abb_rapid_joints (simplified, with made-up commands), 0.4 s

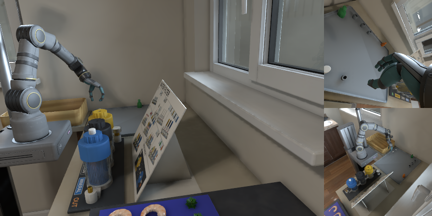R joints -61 15 6 110 -42 70 103, 301 290 130, -6 -18 -98, 94 -33 0, 36, tips 13 15 105, 18 64 105, 3 64 105. Torso joints 502. Base. Camera 484 -1009 449, 12 95 -29, 99 -14 -5
MoveAbsJ [-61.1,15.2,6.1,109.6,-42.2,69.6,103.1], v10, fine, tool0;
g_MoveTo 36.4;
Set_thumb [12.6,14.9,104.6];
Set_index [17.9,63.8,105.0];
Set_middle [3.3,63.8,105.2];
Set_torso [501.8];
Set_base [0.0,0.0,0.0];

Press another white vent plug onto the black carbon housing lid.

MoveAbsJ [-66.1,35.1,7.9,90.4,-44.3,71.8,105.2], v300, fine, tool0;
g_MoveTo 36.5;
Set_thumb [12.8,15.4,104.7];
Set_index [17.9,63.9,105.0];
Set_middle [3.4,63.9,105.2];
